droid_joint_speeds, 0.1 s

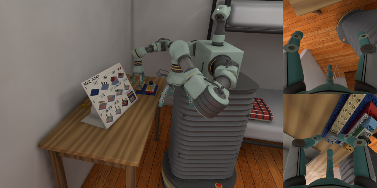R joints 79 59 -86 106 119 -107 -85, 455 -330 80, -5 1 -100, -97 25 5, 49, tips 0 -32 147, 28 17 147, -28 16 146. L joints 87 63 -55 140 -123 145 -67, 300 286 258, 0 0 -100, 0 -100 0, 142, tips 0 82 147, 71 -41 147, -71 -41 147. Torso joints 253. Base. Camera 493 1139 714, -4 -89 -44, -100 3 2

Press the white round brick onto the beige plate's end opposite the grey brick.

[0.67, 0.14, -0.09, 0.34, 0.76, -0.50, 0.49, 0.65, 0.000, 0.000, 0.000, 0.000, 0.000, 0.000, 0.000, 0.000, 0.000, 0.00, 0.00, 0.00, 0.00, 0.00, 0.00, 0.00, 0.00, 0.000, 0.000, 0.000, 0.000, 0.000, 0.000, 0.000, 0.000, 0.000, 0.000, 0.000, 0.000, 0.00]
